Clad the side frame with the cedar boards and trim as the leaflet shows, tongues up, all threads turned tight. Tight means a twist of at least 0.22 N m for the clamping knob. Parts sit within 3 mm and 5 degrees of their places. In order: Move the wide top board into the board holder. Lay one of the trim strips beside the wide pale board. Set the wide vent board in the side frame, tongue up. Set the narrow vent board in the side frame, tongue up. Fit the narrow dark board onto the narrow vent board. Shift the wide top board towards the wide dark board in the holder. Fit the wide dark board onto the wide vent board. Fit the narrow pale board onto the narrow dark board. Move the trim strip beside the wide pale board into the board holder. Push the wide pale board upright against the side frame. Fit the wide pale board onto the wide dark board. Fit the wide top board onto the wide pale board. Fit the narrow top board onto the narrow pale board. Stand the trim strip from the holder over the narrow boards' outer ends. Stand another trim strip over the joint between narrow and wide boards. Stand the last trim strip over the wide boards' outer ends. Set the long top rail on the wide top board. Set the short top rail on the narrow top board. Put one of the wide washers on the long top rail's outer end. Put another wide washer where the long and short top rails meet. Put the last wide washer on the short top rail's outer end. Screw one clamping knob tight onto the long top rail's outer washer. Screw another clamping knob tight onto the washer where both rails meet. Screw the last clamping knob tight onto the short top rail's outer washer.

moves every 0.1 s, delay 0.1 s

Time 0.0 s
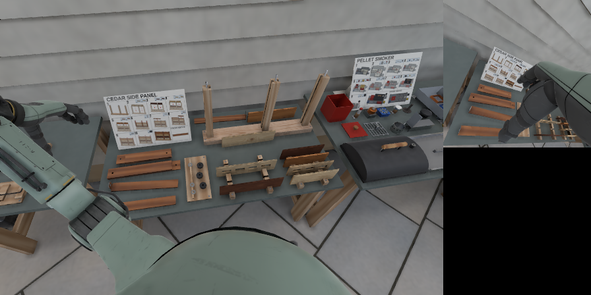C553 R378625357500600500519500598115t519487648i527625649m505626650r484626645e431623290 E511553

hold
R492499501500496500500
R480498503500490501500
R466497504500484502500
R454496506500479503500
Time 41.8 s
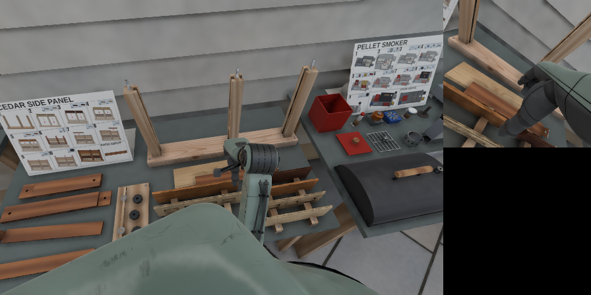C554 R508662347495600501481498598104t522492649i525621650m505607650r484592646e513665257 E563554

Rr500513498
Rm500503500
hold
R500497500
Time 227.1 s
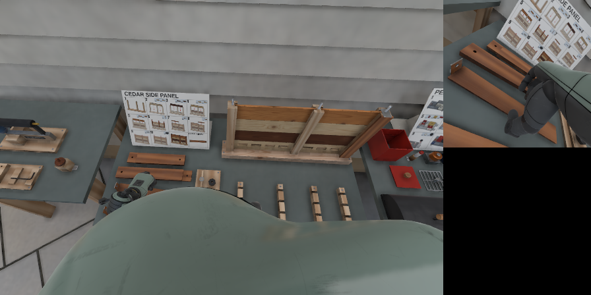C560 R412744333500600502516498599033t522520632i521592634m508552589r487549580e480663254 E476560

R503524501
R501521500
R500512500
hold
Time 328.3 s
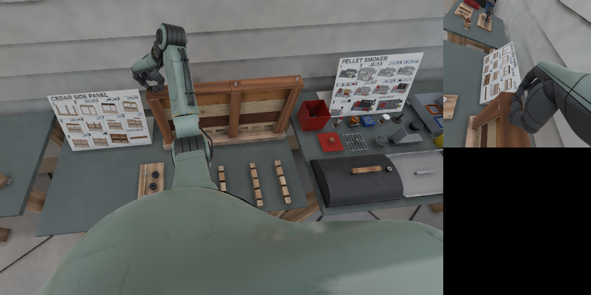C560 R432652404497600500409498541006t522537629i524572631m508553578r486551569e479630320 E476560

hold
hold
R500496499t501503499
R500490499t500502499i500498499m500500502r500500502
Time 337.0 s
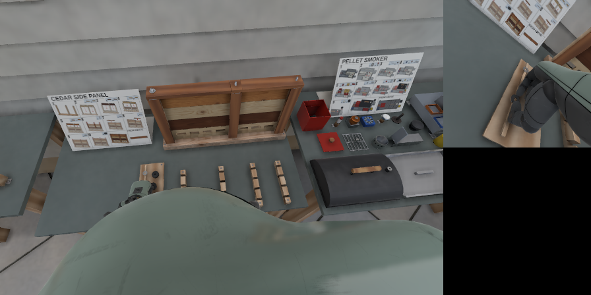C560 R408749326499600502490498599006t523537628i524573630m508552587r487549578e484664251 E476560

Rt500502500i500498500m500500496r500500497
Rm500500496r500500497
Rm500501497r500501497
R500497500t500503499
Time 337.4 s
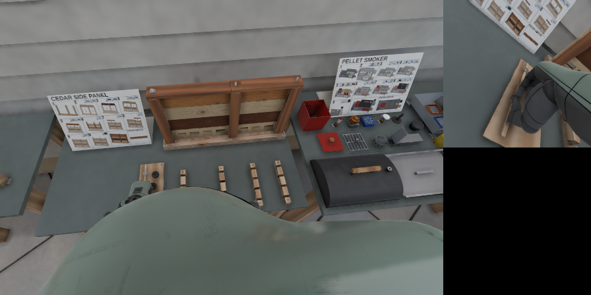C560 R408749326499600502490497599006t523537628i524572631m508552583r487549574e484664251 E476560

R500493500
R502485501
R504477503
R510469508
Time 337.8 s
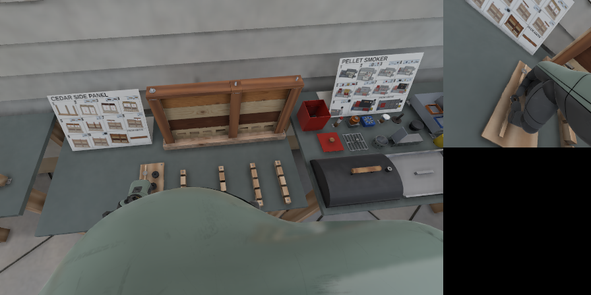C560 R408746326499600503490497599006t522538628i524573631m508553581r487549572e485664250 E476560

R520463514
R527461519i501497498m500500501
R531463522500500500500t500503499i501496498
R532466524t500504499m500500499
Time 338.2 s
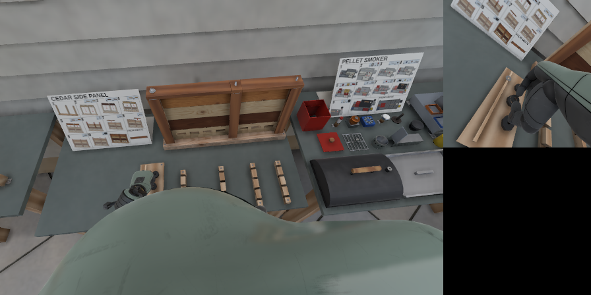C560 R416730332499600502490498599006t522538629i524573631m508553581r487549572e491665247 E476560

R532467524m500500498r500501498
R532466524m500500497
R532465524r500501498
R532465524
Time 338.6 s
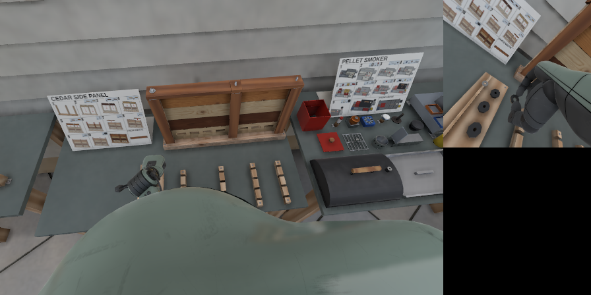C560 R432713344498600502490498599006t522538629i524572631m508553579r487550571e493665245 E476560

R532465524r500500499
R532466524
R532466524
R532466524
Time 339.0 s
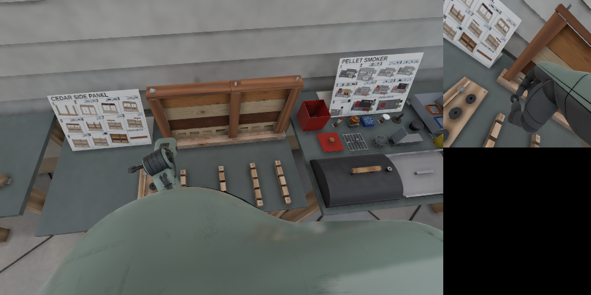C560 R445700353498600502490497599006t522538629i524572631m508553579r487551570e492665248 E476560

R533466524
R533466524
R532466523
R532466523
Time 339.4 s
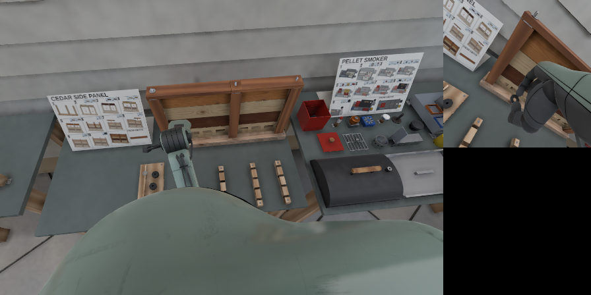C560 R459684363498600503490497599006t522538629i524572631m508553579r487551570e490664257 E476560

R532465524
R532465524
R532466524500500500500
R533467525
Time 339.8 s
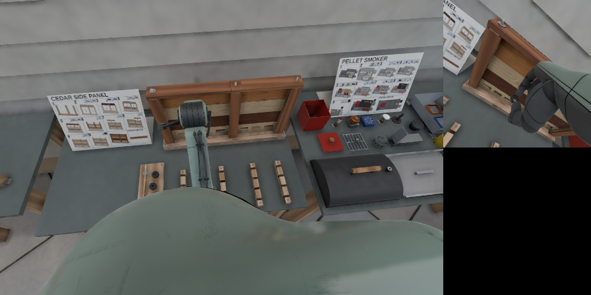C560 R475667375498600503490497599006t522538629i524572631m508553579r487551570e491660276 E476560

R533468526
R533470528
R533471530
R532472531
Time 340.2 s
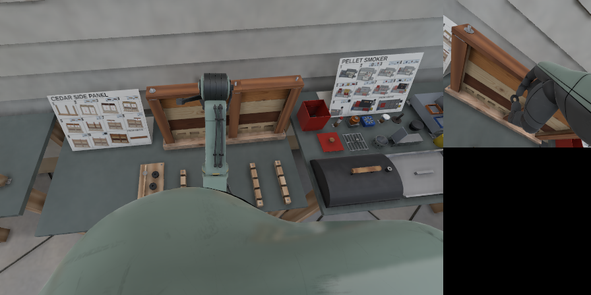C560 R488655385498600502490497599006t522538629i524572631m508553579r487551570e495655289 E476560

R532472531
R532473532
R532475534
R530483533
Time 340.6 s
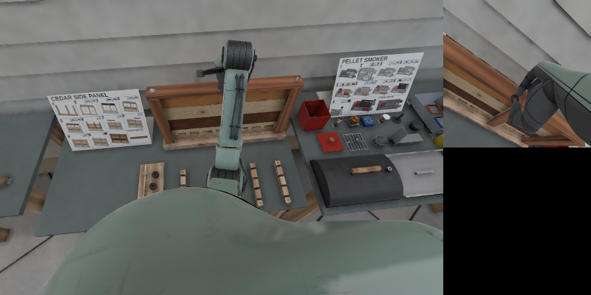C560 R504642401498600502490498599006t522538629i524572631m508553579r487551570e505641309 E476560

R528494530
R519507521501500499500
R508518510
R501517502
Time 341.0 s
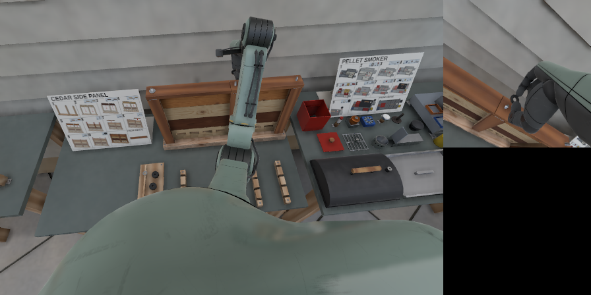C560 R514641412499600502489498599006t522538629i524572631m508553579r487551569e509636313 E476560

Rt501504498i500497499m500501499
hold
Rt501503498i500498499m500500501r500500501
Rt501503499m500499503r500500502
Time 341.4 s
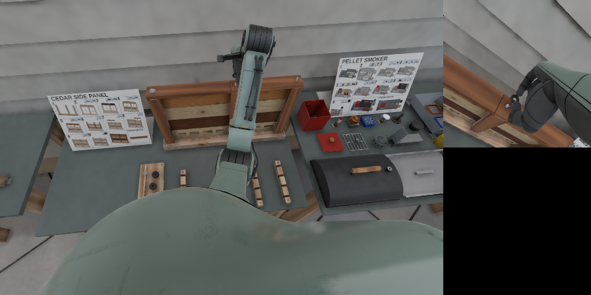C560 R515644412499600503490497599006t522538629i524573631m508554578r487551570e509637313 E476560

R500500500r500499503
R501503500m500500502
R502510500
R503516500
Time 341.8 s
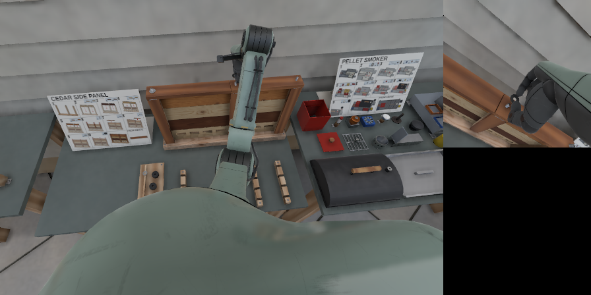C560 R515645412499600503490497599006t523538629i524573631m508553581r487550572e509638312 E476560

R502516500
R501512500
R500507500
R500504500
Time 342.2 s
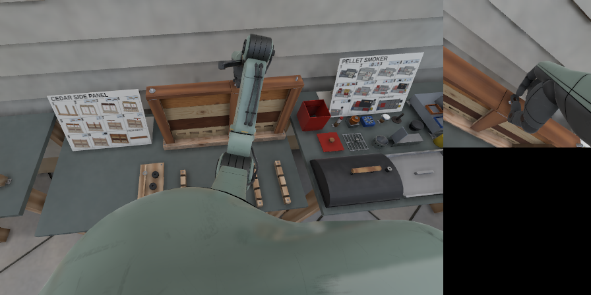C560 R516651412499600503490497599006t523538629i524573631m508553581r487550573e508640310 E476560

R500503500
R500502500
hold
hold
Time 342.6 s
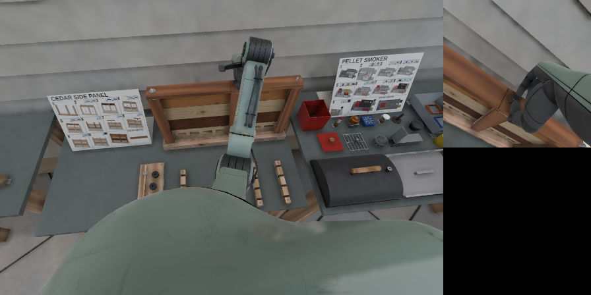C560 R516652412499600503490497599006t523538629i524573631m508553581r487550573e508640309 E476560

R500506500
R500511500
R500508500
hold
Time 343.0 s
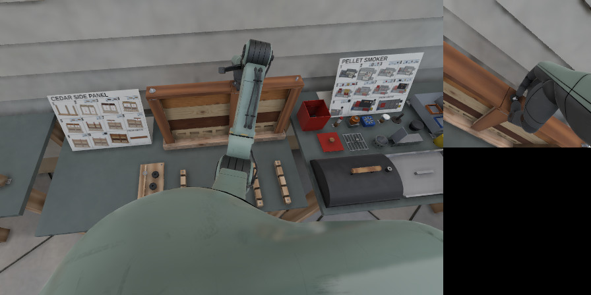C560 R516655412499600503490497599006t523538629i524573631m508553581r487550573e508641308 E476560

hold
Rt500502499m500500501
R499499500t500501500i500499500m500500501
Rt500499500i500501500m500500499
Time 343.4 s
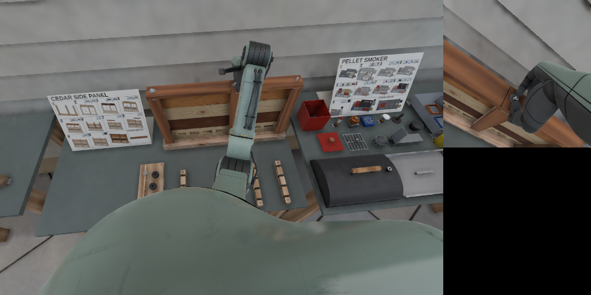C560 R516655412499600503490497599006t523538629i524573631m508553582r487550573e508641308 E476560

R500499500m500500499
Rt500498500i500502500
Rt500496500i500505500m500500504r500499503
Rt499497500i499504500m500499506r500499505
R500499500m500499506r500499505
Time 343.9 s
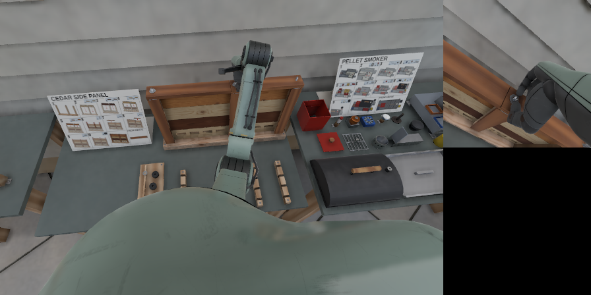C560 R516655412499600503490497599010t523535629i524576631m508553583r487549574e508641308 E476560

R500489500m500500504r500500504
R499477499m500500503
R494470494
R487471486m500500501
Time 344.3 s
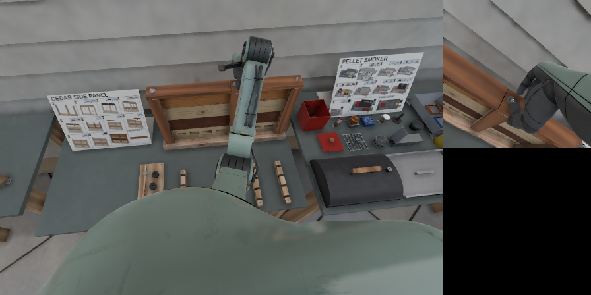C560 R516650412499600503490497599012t522534629i523578631m508552588r487548579e508640310 E476560

R477485475500500501500
R468502466501500501500
R463514463
R462519463500499500500
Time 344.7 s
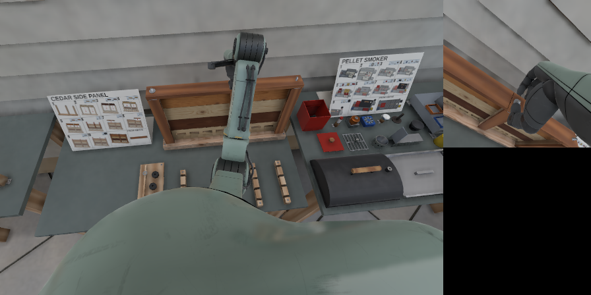C560 R504644400498600505490495599012t522534629i523578631m508552589r487549579e502646302 E476560

R462522465500499500500
R462524467
R462527471500500500500
R461529474
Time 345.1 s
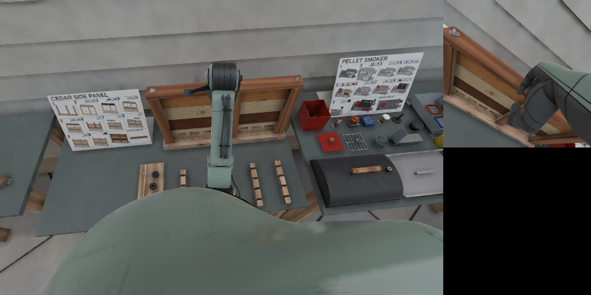C560 R490652387499600505489494599012t522534629i523578631m508552589r487549579e496654290 E476560

R461532479
R462534483
R462536485
R462537487
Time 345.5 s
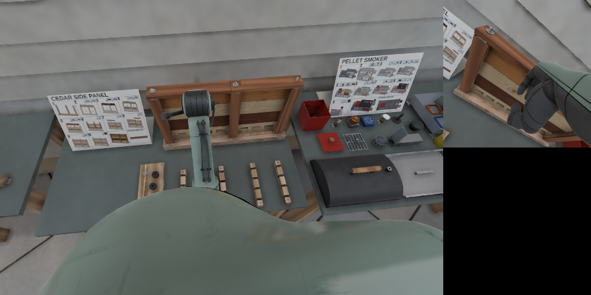C560 R473666378499600505490494599012t522534629i523578631m508552589r487549579e490660275 E476560

R461537488
R461536488
R461536488499500501500
R462536488
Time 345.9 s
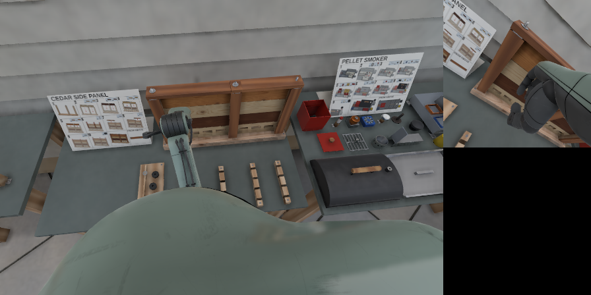C560 R456682372499600505490495599012t522534629i523578631m508552589r487549579e487662265 E476560

R462536488
R462537488500500500500
R462537488
R462537488
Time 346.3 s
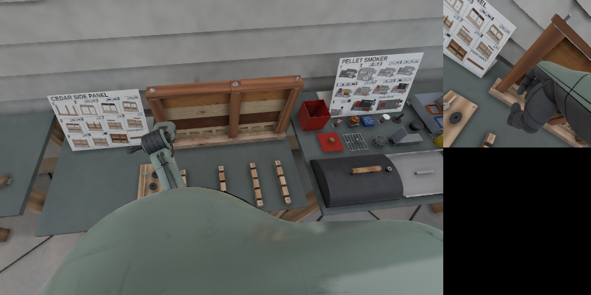C560 R436701366499600504490496599012t522534629i523578631m508552589r487549579e484663261 E476560

R462536488
R462536488
R462536489499500501500
R462537489
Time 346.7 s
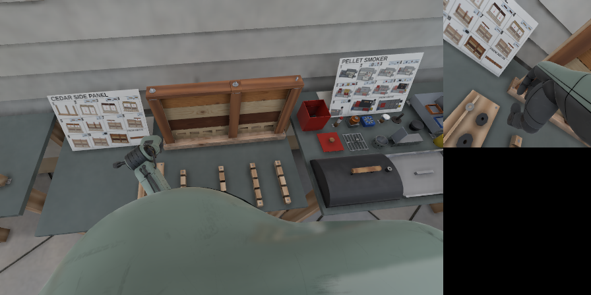C560 R422715362499600504490496599012t522534629i523578631m508552589r487549579e481663261 E476560

R466540490
R472542492500500500500
R483537495
R493529498
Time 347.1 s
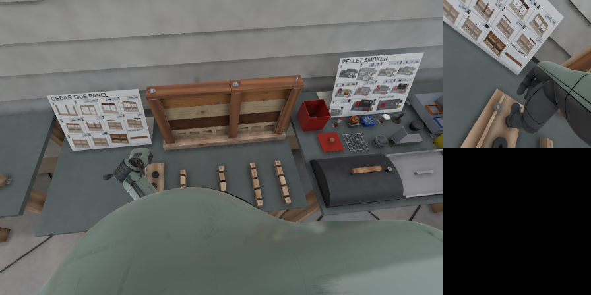C560 R406735357500600503490497599012t522534629i523578631m508552589r487549579e472660266 E476560

R498517499
hold
hold
hold
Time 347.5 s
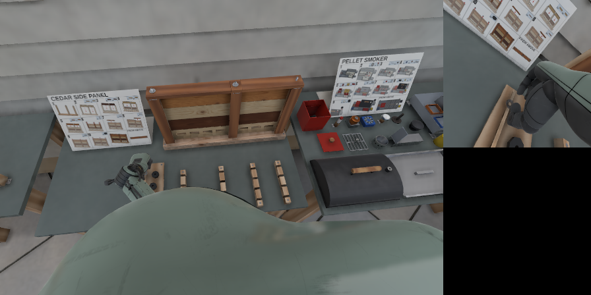C560 R404741357499600503490497599012t522534629i523578631m508552589r487549579e471660267 E476560

R500510501
R500518501
R500519501
R500515500
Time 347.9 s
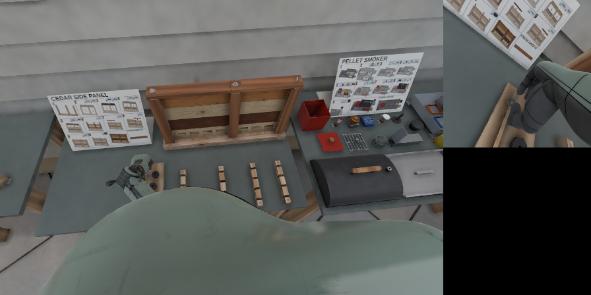C560 R405746357499600503490497599012t522534629i523578631m508552589r487549579e469659269 E476560

R500508499
hold
hold
hold
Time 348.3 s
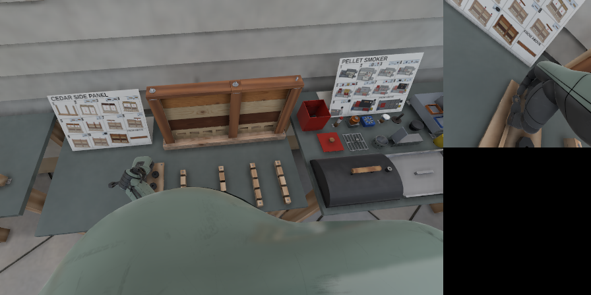C560 R405749357499600503490497599012t522534629i523578631m508552589r487549579e468658270 E476560

Rt500503500i500496500
R501500500500500501500t500505500i501495500
Ri501494500
R500500500500500500500i501494500
Rt500498499i500498499
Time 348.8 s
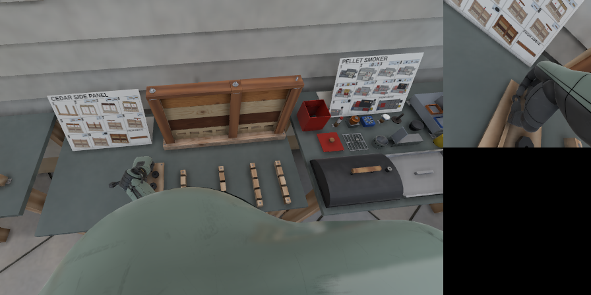C560 R405749357498600503490497599006t522538629i524574631m508552589r487549579e469658270 E476560

Rt501501498i501497497m500500497r500500498
Rt501503498m500500496r500500496
R500500500500500501500i500497499
Rt501502500i500498500m500500496r500500497
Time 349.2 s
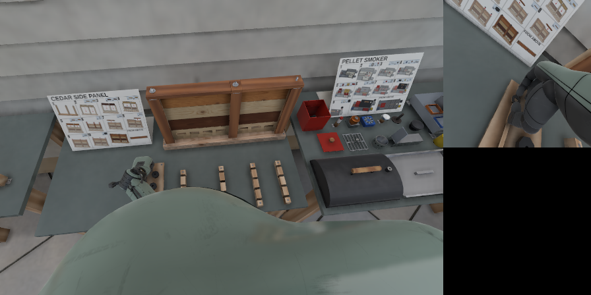C560 R405749357499600503490497599007t522536628i524573630m508552587r487549577e469658270 E476560

Rt500502499r500501497
Rm500500497
R500498500
R500493500
